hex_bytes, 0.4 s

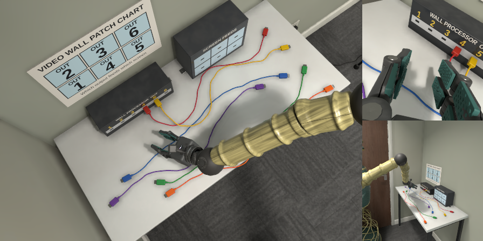R -153 1088 286, -73 54 42, 48 -2 88, 46. Base. Camera 1185, -7 94 32, 100 8 0

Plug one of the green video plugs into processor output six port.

68F43268CAFA79262F96B800800800
